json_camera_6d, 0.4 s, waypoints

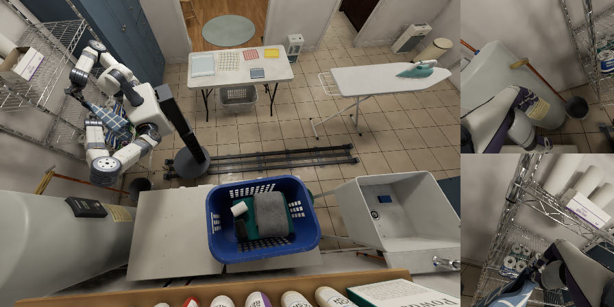R -986 -348 1020, -16 48 86, -98 -21 -7, 0, tips 14 37 125, 17 52 126, 6 45 63, -10 43 56, -22 42 51. L -782 -28 944, 3 41 91, 90 -40 14, 80, tips 15 1 124, 21 -94 126, 4 -95 126, -12 -95 121, -27 -94 108. Base. Camera 2010, -4 -40 -92
{"right": {"position": [-0.986, -0.348, 1.020], "rotation": [-0.146, 0.855, -0.498, -0.976, -0.205, -0.067], "gripper": 0.000, "thumb": [0.014, 0.037, 0.125], "index": [0.017, 0.052, 0.126], "middle": [0.006, 0.045, 0.063], "ring": [-0.010, 0.043, 0.056], "little": [-0.022, 0.042, 0.051]}, "left": {"position": [-0.782, -0.028, 0.944], "rotation": [-0.424, -0.821, 0.382, 0.905, -0.400, 0.145], "gripper": 0.080, "thumb": [0.015, 0.001, 0.124], "index": [0.021, -0.094, 0.126], "middle": [0.004, -0.095, 0.126], "ring": [-0.012, -0.095, 0.121], "little": [-0.027, -0.094, 0.108]}, "base": [0.000, 0.000, 0.000]}

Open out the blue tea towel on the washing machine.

{"right": {"position": [-0.977, -0.338, 0.935], "rotation": [-0.151, 0.853, -0.499, -0.976, -0.210, -0.063], "gripper": 0.000, "thumb": [0.019, 0.068, 0.110], "index": [0.023, 0.021, 0.109], "middle": [0.006, 0.045, 0.063], "ring": [-0.010, 0.043, 0.056], "little": [-0.021, 0.041, 0.051]}, "left": {"position": [-0.782, -0.028, 0.944], "rotation": [-0.425, -0.822, 0.379, 0.904, -0.406, 0.134], "gripper": 0.081, "thumb": [0.015, 0.002, 0.124], "index": [0.021, -0.095, 0.126], "middle": [0.004, -0.095, 0.126], "ring": [-0.012, -0.094, 0.122], "little": [-0.028, -0.095, 0.107]}, "base": [0.000, 0.000, 0.000]}
